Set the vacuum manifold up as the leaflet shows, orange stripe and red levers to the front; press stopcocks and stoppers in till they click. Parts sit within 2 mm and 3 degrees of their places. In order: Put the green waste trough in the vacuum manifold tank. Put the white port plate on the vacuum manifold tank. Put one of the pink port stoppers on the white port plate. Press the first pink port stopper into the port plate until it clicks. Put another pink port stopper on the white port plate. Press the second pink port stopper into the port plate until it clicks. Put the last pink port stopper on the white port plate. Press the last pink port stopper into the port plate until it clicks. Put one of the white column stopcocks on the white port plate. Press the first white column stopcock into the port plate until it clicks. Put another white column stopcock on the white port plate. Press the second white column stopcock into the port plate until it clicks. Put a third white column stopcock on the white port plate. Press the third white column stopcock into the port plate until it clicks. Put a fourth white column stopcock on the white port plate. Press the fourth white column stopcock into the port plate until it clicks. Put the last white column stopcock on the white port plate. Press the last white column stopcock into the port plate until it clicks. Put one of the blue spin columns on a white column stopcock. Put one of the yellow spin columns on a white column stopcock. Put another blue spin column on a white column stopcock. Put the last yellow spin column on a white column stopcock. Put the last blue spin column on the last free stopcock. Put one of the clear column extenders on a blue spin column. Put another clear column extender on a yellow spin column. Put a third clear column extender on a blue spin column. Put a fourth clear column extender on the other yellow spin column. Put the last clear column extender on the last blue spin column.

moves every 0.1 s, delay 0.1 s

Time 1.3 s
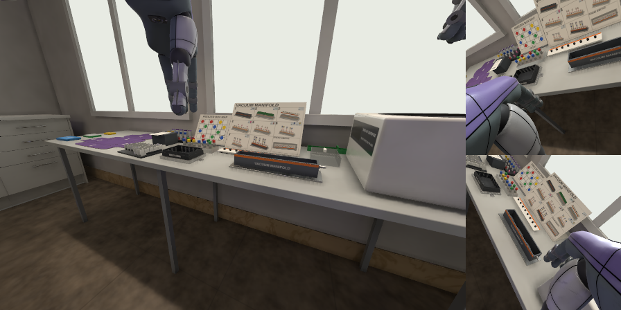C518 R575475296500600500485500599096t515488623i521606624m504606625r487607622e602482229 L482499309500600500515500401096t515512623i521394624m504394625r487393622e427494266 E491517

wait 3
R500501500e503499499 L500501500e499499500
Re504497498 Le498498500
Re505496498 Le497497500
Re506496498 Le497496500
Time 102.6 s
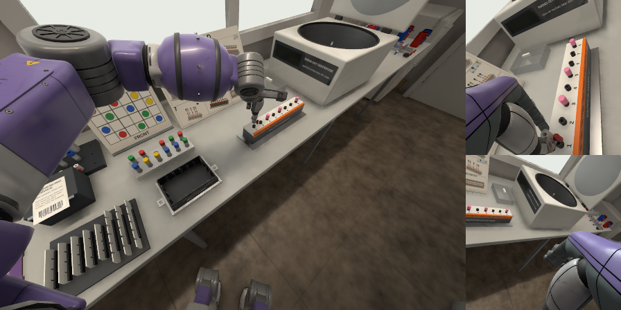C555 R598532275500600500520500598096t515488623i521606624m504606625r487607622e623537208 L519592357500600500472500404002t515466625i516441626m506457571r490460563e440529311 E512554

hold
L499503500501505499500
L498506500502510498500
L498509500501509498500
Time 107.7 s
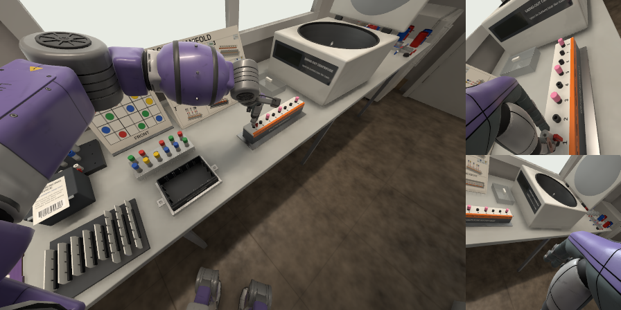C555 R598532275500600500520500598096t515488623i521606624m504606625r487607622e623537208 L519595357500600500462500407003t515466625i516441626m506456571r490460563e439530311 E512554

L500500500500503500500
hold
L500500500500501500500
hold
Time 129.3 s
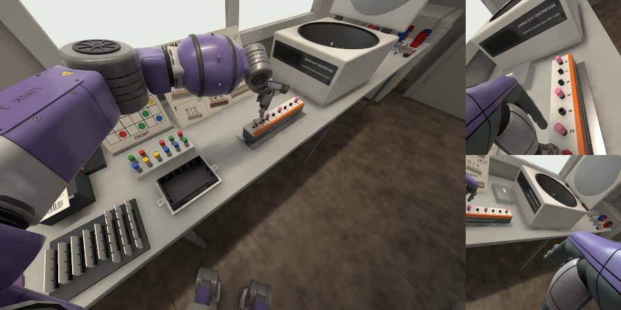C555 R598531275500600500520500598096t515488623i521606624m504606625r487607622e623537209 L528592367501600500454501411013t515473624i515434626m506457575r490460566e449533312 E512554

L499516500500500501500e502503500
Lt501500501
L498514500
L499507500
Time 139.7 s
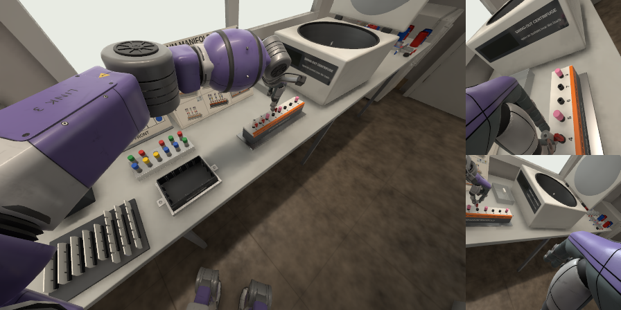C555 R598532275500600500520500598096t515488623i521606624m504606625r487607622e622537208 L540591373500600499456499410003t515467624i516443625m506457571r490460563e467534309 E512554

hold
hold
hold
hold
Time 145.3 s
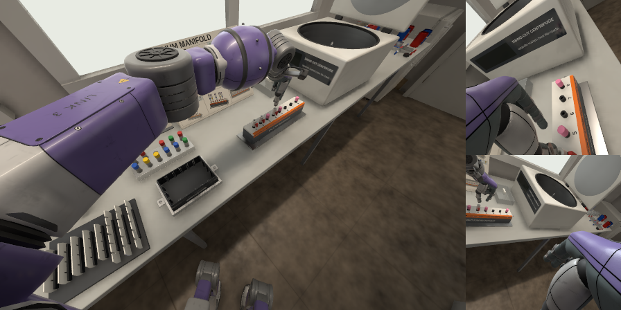C555 R598531275500600500520500598096t515488623i521606624m504606625r487607622e623537209 L542588378500600501450500413012t515472624i515434626m506456574r490460566e473534309 E512554

B534481500
B545475500
B548473501
B546475501
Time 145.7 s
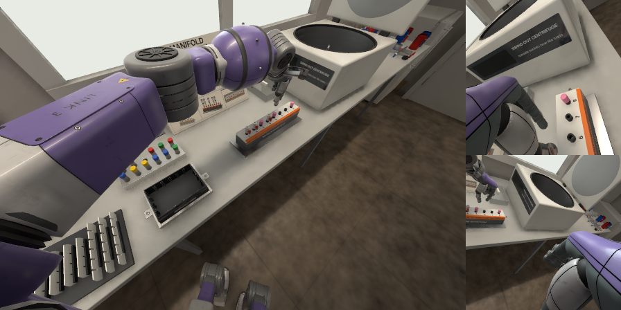C555 R598531275500600500520500598096t515488623i521606624m504606625r487607622e624537211 L542588378500600501450500413013t515473624i515434626m506456574r490460566e474534311 E512554

B537479500
B525486500
B511494500
hold
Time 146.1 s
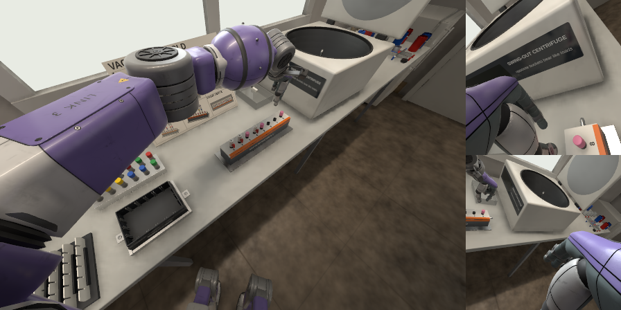C555 R598532275500600500520500598096t515488623i521606624m504606625r487607622e622537208 L541589378500600500450500413012t515473624i515434626m506456574r490460566e472534308 E512554

hold
hold
hold
hold
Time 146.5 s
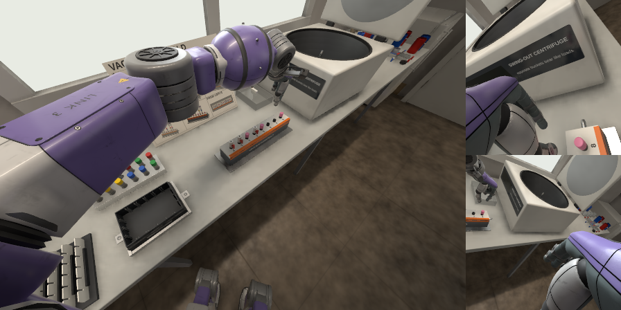C555 R598531275500600500520500598096t515488623i521606624m504606625r487607622e623537209 L542588378500600501450500413012t515473624i515434626m506456574r490460566e472534308 E512554

hold
hold
L494500497
L486501494
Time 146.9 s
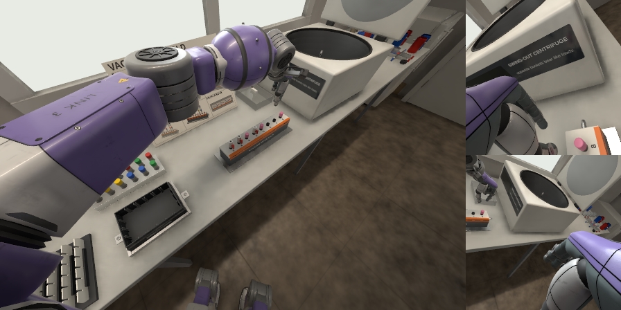C555 R598531275500600500520500598096t515488623i521606624m504606625r487607622e623537209 L542588378500600501450500413012t515473624i515434626m506456574r490460566e471534309 E512554

L472501489
L460502483
L449502478
L444502475499501500500e431497497
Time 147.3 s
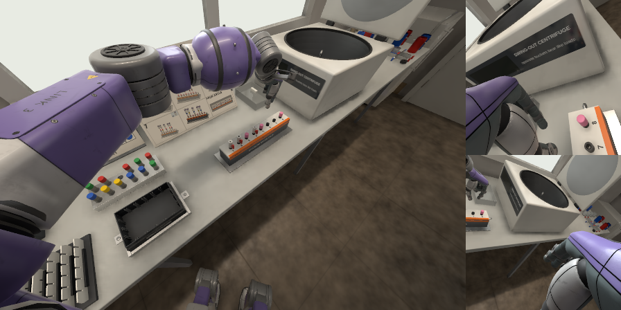C555 R598531275500600500520500598096t515488623i521606624m504606625r487607622e623537208 L529589372500600501450501413013t515473624i515434626m506456574r490460566e449534311 E512554

L439503473e431496491
L438503472e434498485
L439503473e436498479
L440503474e442497475
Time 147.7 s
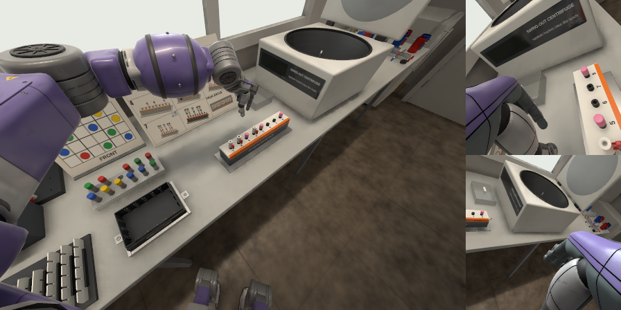C555 R598531275500600500520500598096t515488623i521606624m504606625r487607622e623537209 L504590361500600501450501414013t515473624i515434626m506456574r490460566e420533305 E512554

L439503473499501500500
L440502473
L440503474
L440503474
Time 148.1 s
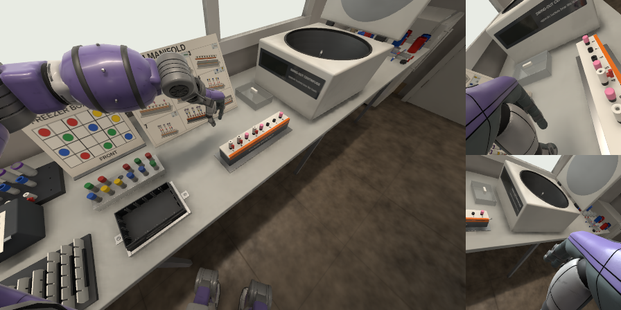C555 R598532275500600500520500598096t515488623i521606624m504606625r487607622e623537209 L479591349500600501449501414013t515473624i515434626m506456574r490460566e397532290 E512554

L439503474
L439503474
L440503474499501500500
L441503474
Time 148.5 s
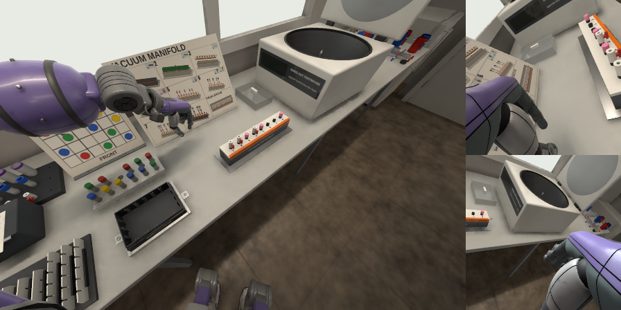C555 R598532275500600500520500598096t515488623i521606624m504606625r487607622e623537209 L453592338500600501449501414013t515473624i515434626m506456574r490460566e381530268 E512554

L439503474
L440502474
L440503474e488492446
L440503474e492495447
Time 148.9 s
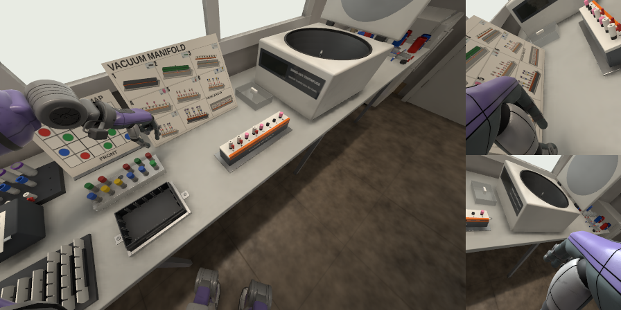C555 R598531275500600500520500598096t515488623i521606624m504606625r487607622e623537209 L428593327501600501448501414013t515473624i515434626m506456574r490460566e373526244 E512554

L439503474500501500500
L441502474
L441503474499501501500e502500464
L440503474
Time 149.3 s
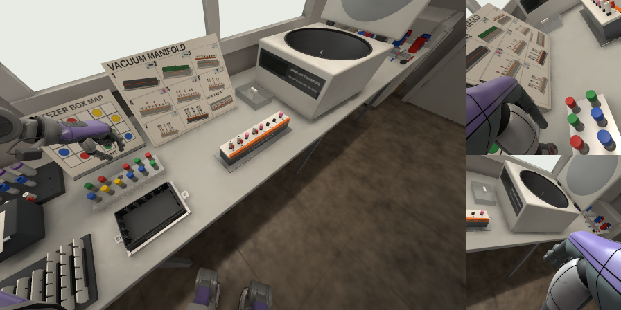C555 R598531275500600500520500598096t515488623i521606624m504606625r487607622e623537208 L403594316501600501448501415013t515473624i515434626m506456574r490460566e373524226 E512554

L439503474
L440503473
L439502473
L441503474500501500500e502513490
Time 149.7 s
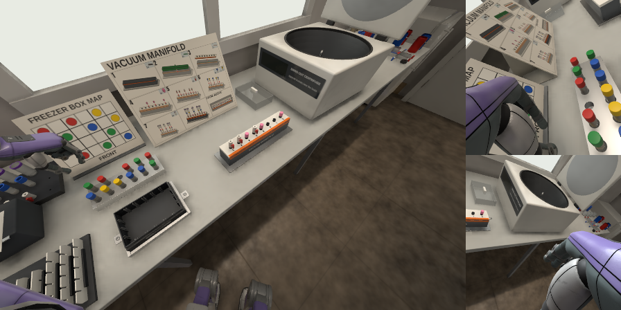C555 R598531275500600500520500598096t515488623i521606624m504606625r487607622e623537208 L377595304501600500448501415013t515473624i515434626m506456574r490460566e375526215 E512554

L440503474
L445503477
L457502482499501501500
L470501487
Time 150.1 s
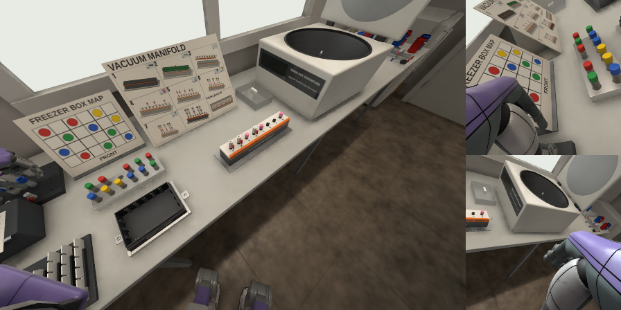C555 R598532275500600500520500598096t515488623i521606624m504606625r487607622e623537209 L354596294501600501447501415013t515473624i515434626m506456574r490460566e375531215 E512554

L480501491
L488501495
L494500498
hold
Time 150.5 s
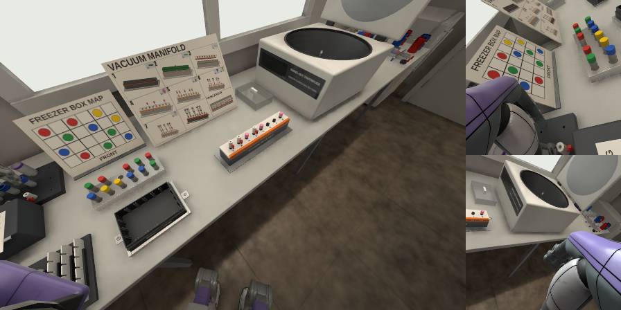C555 R598532275500600500520500598096t515488623i521606624m504606625r487607622e623537209 L346597291501600500446500416013t515473624i515434626m506456574r490460566e374532217 E512554

hold
hold
L500509500
L501518501
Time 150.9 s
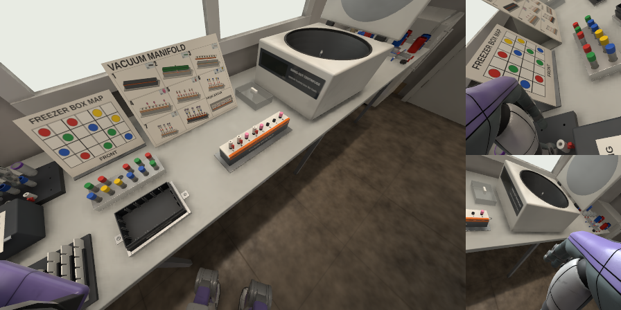C555 R598532275500600500520500598096t515488623i521606624m504606625r487607622e623537209 L346598290500600500446500416013t515473624i515434626m506456574r490460566e374532218 E512554

L501523502
L501523501
L501520500
L500514500
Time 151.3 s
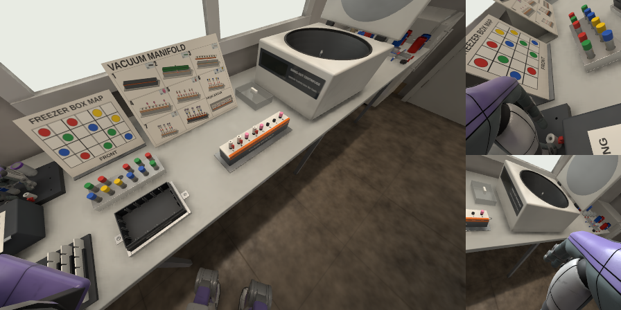C555 R598532275500600500520500598096t515488623i521606624m504606625r487607622e623537209 L346607291500600500446500416013t515473624i515434626m506456574r490460566e374535220 E512554

L500508500
hold
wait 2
Lt500496500i500506500
hold
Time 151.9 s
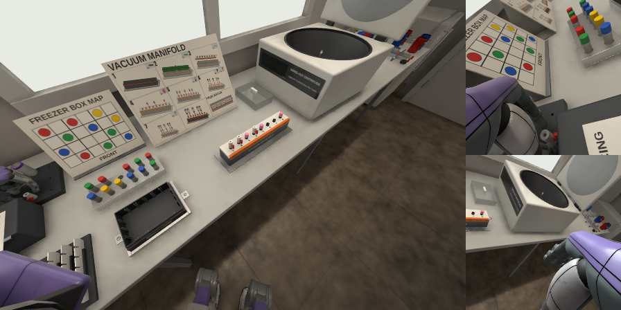C555 R598532275500600500520500598096t515488623i521606624m504606625r487607622e623537209 L346609291500600500446500416012t515472624i515434626m506456574r490460566e374536220 E512554

Lt500496500i501506500
Lt500496500i501506500
Li501506500
Lt499496500i500506500
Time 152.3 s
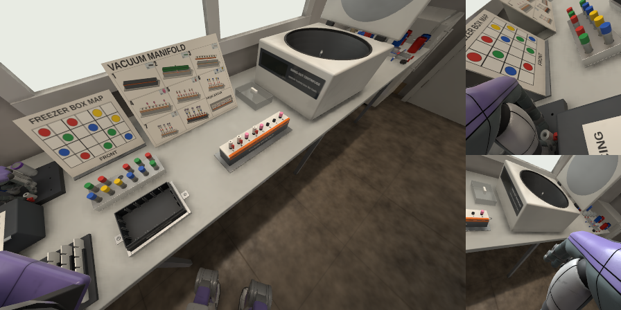C555 R598532275500600500520500598096t515488623i521606624m504606625r487607622e623537209 L346609291500600500446500416004t515468624i516441626m506456574r490460566e374536220 E512554

Lt500499500i500504499
Lt500498499i500504498m500500499r500500499
L500493500i501504498m500500498r500500498
L500480500m500500497
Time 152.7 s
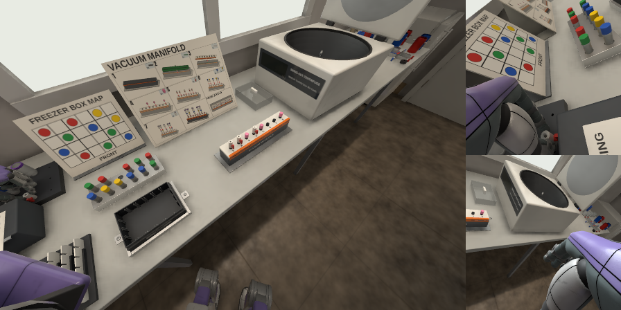C555 R598532275500600500520500598096t515488623i521606624m504606625r487607622e623537209 L346609291500600500446500416004t515468624i516443626m506456573r490460565e374536220 E512554

L509467504i500503499r500500498
L524459509500499500500
L541463515
L553479519
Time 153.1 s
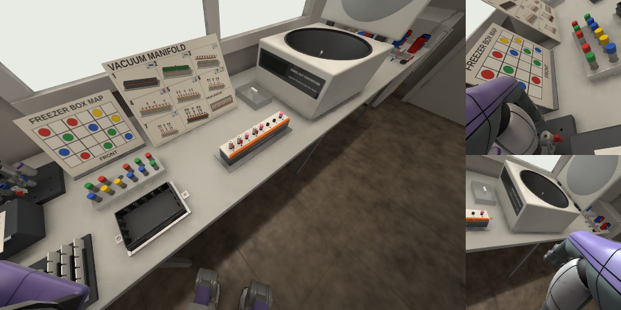C555 R598532275500600500520500598096t515488623i521606624m504606625r487607622e623537209 L353595294500600500447500415004t515468624i516443626m506456571r490460563e375529214 E512554

L560492522500499500500
L562498523e499492503
L562499523e498493508
L564499523501499499500e497491515
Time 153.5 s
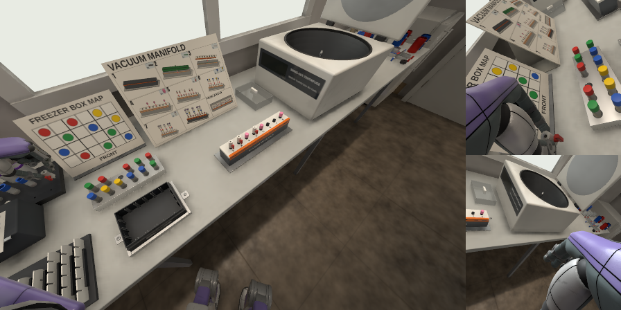C555 R598532275500600500520500598096t515488623i521606624m504606625r487607622e623538209 L378592303499600500448499415004t515468624i516443626m506456571r490460563e375525215 E512554

L564499522e496491522
L564498523500499499500e495493528
L562499523500499499500e496497536
L563499524500498499500e497504541
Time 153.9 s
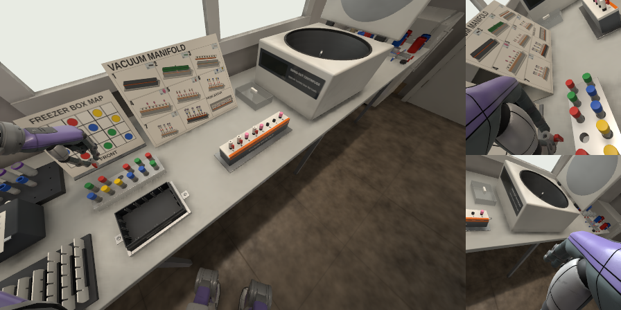C555 R598532275500600500520500598096t515488623i521606624m504606625r487607622e623538209 L404591312499600500449499414004t515468624i516443626m506456571r490460563e373522226 E512554

L564499523
L564498524
L564499523
L563499523500498500500
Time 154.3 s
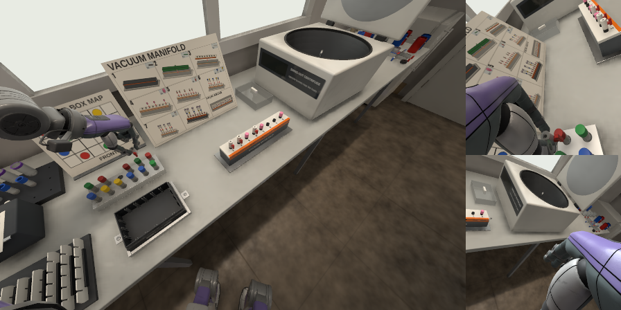C555 R598531275500600500520500598096t515488623i521606624m504606625r487607622e623537209 L431590323500600500450500413004t515468624i516443626m506456571r490460563e374526248 E512554

L561499523
L562498523501498499500
L563499523e531510560
L562499523
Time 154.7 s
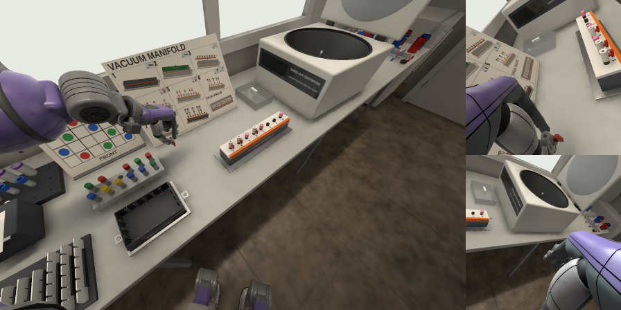C555 R598531275500600500520500598096t515488623i521606624m504606625r487607622e623537208 L457590332500600500452500412004t515468624i516443626m506456571r490460563e384531274 E512554

L562498523500499500500
L563499522500499500500
L564499522501499500500e555506546
L562499523501499500500e556503539
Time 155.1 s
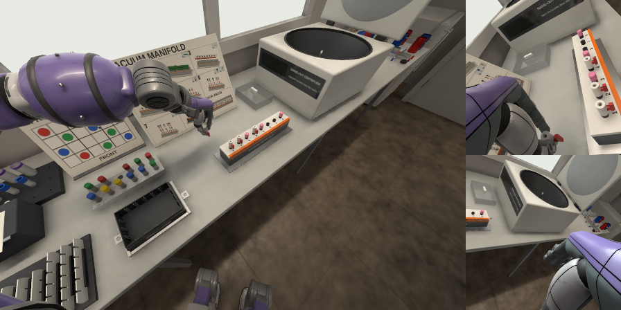C555 R598531275500600500520500598096t515488623i521606624m504606625r487607622e623537208 L484589342500600499453500412004t515468624i516443626m506456571r490460563e404535296 E512554

L563498523e560503534
L564498523500499500500e562504528
L564499523e563504522
L563500523501499499500e564502516
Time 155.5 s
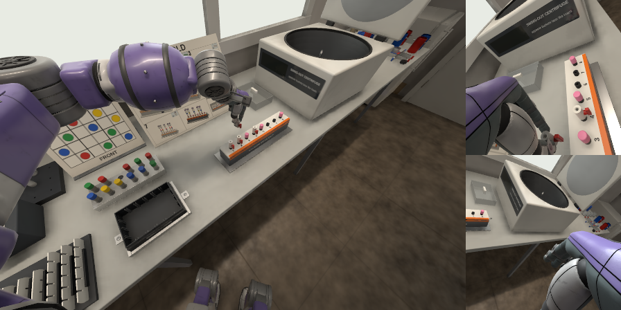C555 R598532275500600500520500598096t515488623i521606624m504606625r487607622e623537209 L510589352500600499455499411004t515468624i516443626m506456571r490460563e431536308 E512554

L553503519
L541507515501499500500
L523509509
hold
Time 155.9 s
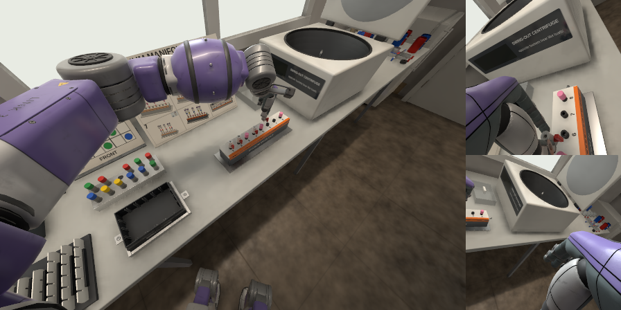C555 R598532275500600500520500598096t515488623i521606624m504606625r487607622e622537209 L531591359500600499456499410004t515468624i516443626m506456571r490460563e450538311 E512554

L501501501
hold
hold
L500504501500503499500
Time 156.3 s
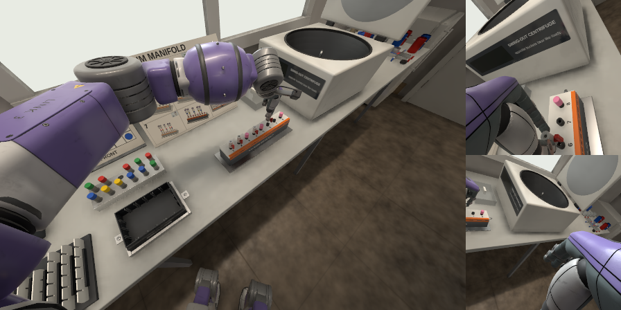C555 R598532275500600500520500598096t515488623i521606624m504606625r487607622e623537209 L532591360500600500456500410004t515468624i516443626m506456571r490460563e450538311 E512554

L501508501500505498500
L500510501
L500509500
L500506500500501500500
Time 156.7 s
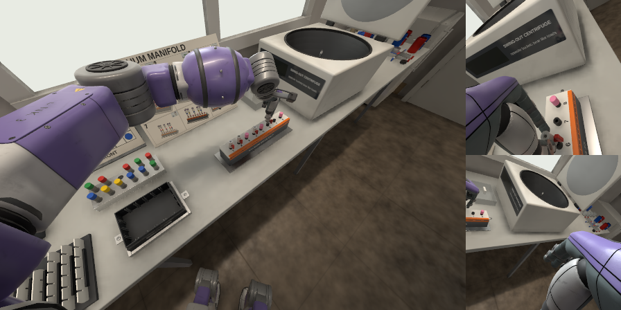C555 R598532275500600500520500598096t515488623i521606624m504606625r487607622e623537209 L532594360502600500452501412004t515468624i516443626m506456571r490460563e449540310 E512554

hold
hold
Lt501498500i500501500
Lt500499500
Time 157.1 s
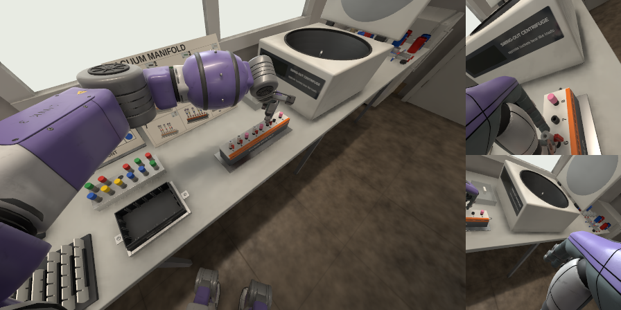C555 R598532275500600500520500598096t515488623i521606624m504606625r487607622e623537209 L532595360502600500451501413004t515468624i516443626m506456571r490460563e449540310 E512554

Lt500501500i500499500
Lt500502500
Lt500502500i500498500
Lt500503500i500497500
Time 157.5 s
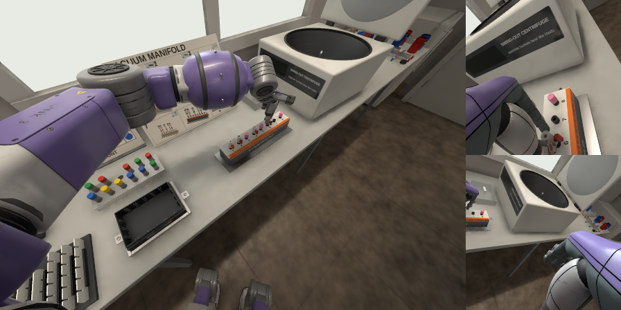C555 R598532275500600500520500598096t515488623i521606624m504606625r487607622e623537209 L532595360502600500451501413006t515470624i516442626m506456571r490460563e449540310 E512554

Lt500505500i499492500m500500501r500500501
Lt500503500i499492500m500500502r500500502
Lt500501500
Lt500499500m500500502r500500502
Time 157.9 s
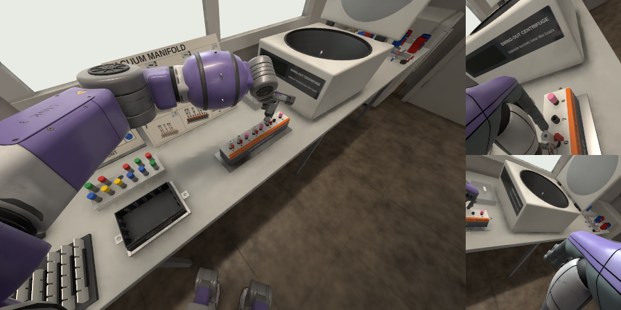C555 R598532275500600500520500598096t515488623i521606624m504606625r487607622e623537209 L532596360502600500451501413013t515474624i515435626m506456572r490460564e449540310 E512554

L501498500
L501491500500500501500
L501485502
L504487507500500501500
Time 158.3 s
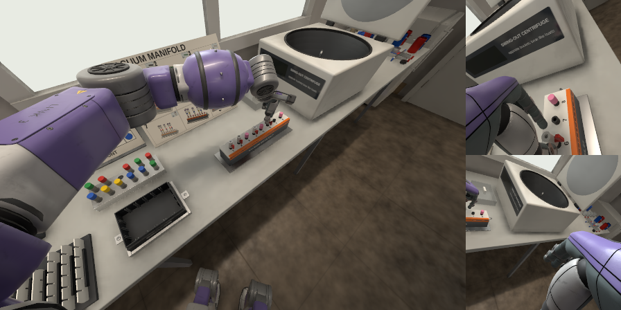C555 R598532275500600500520500598096t515488623i521606624m504606625r487607622e623537209 L532593360501600500451500413013t515473624i515434626m506456574r490460566e450539311 E512554

L507494511
L506499509
hold
hold
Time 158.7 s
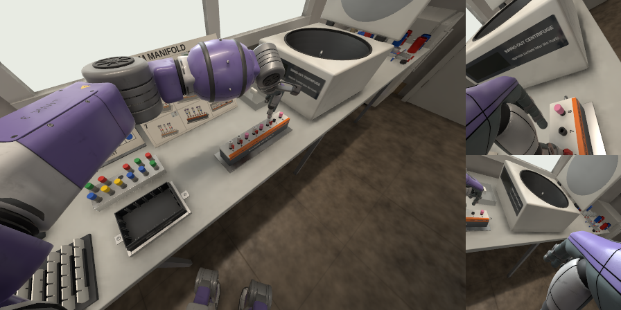C555 R598532275500600500520500598096t515488623i521606624m504606625r487607622e622537209 L534591364500600500451500413013t515473624i515434626m506456574r490460566e453538311 E512554

hold
L497500494e494496501
L494500489
L493503489
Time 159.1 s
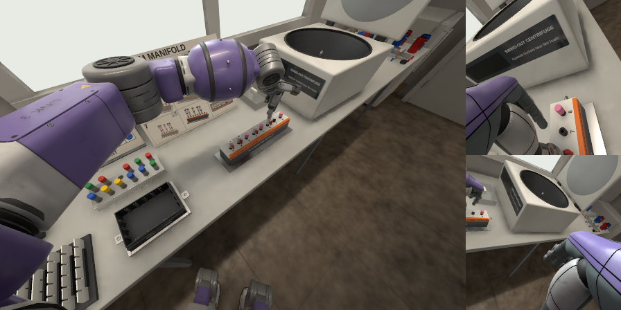C555 R598532275500600500520500598096t515488623i521606624m504606625r487607622e622537209 L534591362500600500451500413013t515473624i515434626m506456574r490460566e451537311 E512554

L496508493
L498511497
L500511499
L500507500
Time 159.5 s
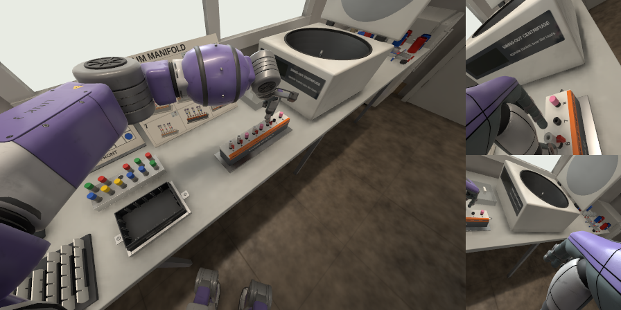C555 R598531275500600500520500598096t515488623i521606624m504606625r487607622e623537209 L532594359500600500451500413013t515473624i515434626m506456574r490460566e450539310 E512554

hold
hold
hold
Lt500495500i501506500
hold
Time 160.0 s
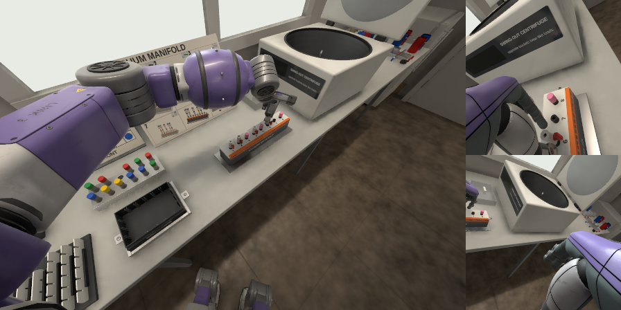C555 R598531275500600500520500598096t515488623i521606624m504606625r487607622e623537209 L532595360500600500451500413012t515472624i515434626m506456574r490460566e450539310 E512554

Lt500495500i500507500
Lt500495500i500507500
Lt500496500i500506500
Lt500495500
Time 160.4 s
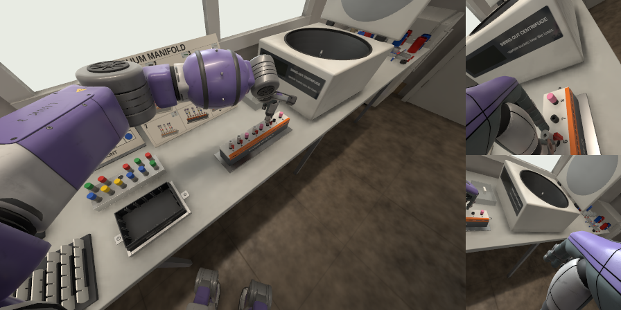C555 R598531275500600500520500598096t515488623i521606624m504606625r487607622e623537209 L532595360500600500451500413003t515467625i516441627m506456574r490460566e450539310 E512554

Lt500497499i501505498
Lm500500498r500500498
hold
Lm500500497r500500498
